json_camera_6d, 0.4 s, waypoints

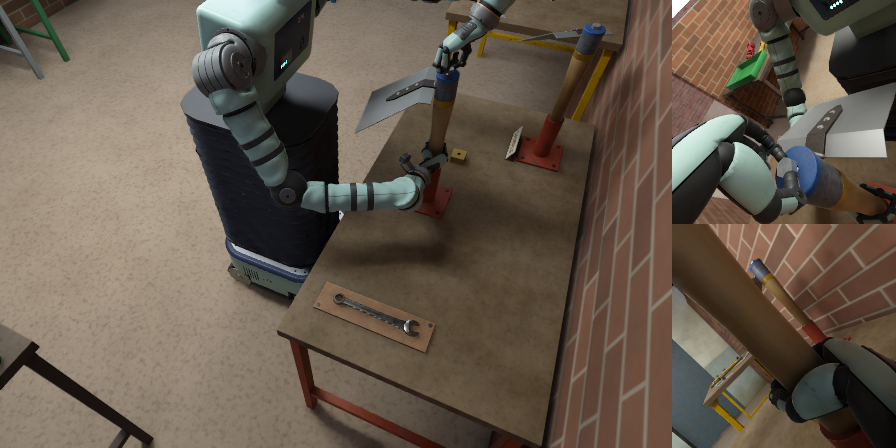R 258 -222 1208, -6 -78 63, 100 -6 1, 0, tips 14 39 101, 18 48 103, 5 38 103. L 253 -339 997, 3 63 78, 90 -36 26, 6, tips 15 -26 90, 15 -52 92, 6 -38 53. Base. Camera 1657, -3 -62 -78
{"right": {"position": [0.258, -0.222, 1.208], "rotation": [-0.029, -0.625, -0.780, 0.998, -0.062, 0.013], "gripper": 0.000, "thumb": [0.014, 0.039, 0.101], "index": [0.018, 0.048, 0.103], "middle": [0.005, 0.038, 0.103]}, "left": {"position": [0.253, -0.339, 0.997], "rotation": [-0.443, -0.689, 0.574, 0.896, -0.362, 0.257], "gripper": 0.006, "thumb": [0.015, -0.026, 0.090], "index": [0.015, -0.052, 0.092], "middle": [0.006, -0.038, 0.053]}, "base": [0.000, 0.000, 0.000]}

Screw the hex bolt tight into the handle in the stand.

{"right": {"position": [0.258, -0.222, 1.208], "rotation": [-0.030, -0.626, -0.779, 0.998, -0.061, 0.011], "gripper": 0.000, "thumb": [0.012, 0.048, 0.097], "index": [0.017, 0.044, 0.101], "middle": [0.004, 0.034, 0.101]}, "left": {"position": [0.254, -0.338, 0.997], "rotation": [-0.648, -0.580, 0.494, 0.761, -0.520, 0.388], "gripper": 0.009, "thumb": [0.015, -0.024, 0.090], "index": [0.015, -0.054, 0.092], "middle": [0.006, -0.038, 0.053]}, "base": [0.000, 0.000, 0.000]}
